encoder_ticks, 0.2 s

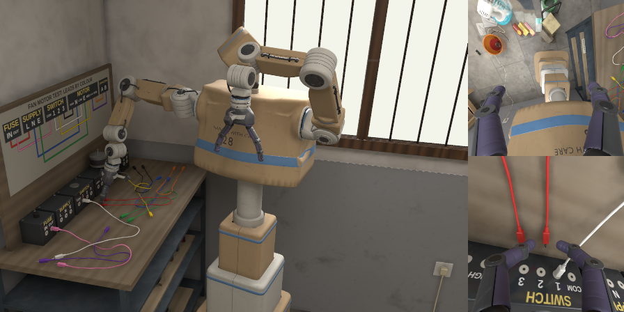R joints 68 105 -125 106 -23 -22 54, 123 -637 37, 14 -26 -96, 88 48 0, 31, tips 0 -24 146, 0 24 146. L joints 141 5 -92 98 -84 51 -84, 275 69 452, 0 0 -100, 0 -100 0, 126, tips 0 75 146, 0 -74 147. Torso joints 632. Base. Camera 1459 610 981, -84 -39 -38, -44 90 3
2823,3241,621,3254,1784,1798,2658,31,0,-24,146,0,24,146,3658,2103,1005,3167,1093,2628,1088,126,0,75,146,0,-74,147,632,0,0,2048

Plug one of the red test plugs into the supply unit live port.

2815,3203,578,3225,1838,1803,2667,24,0,-20,146,0,20,146,3658,2104,1006,3168,1093,2628,1089,126,0,75,146,0,-74,147,632,0,0,2048
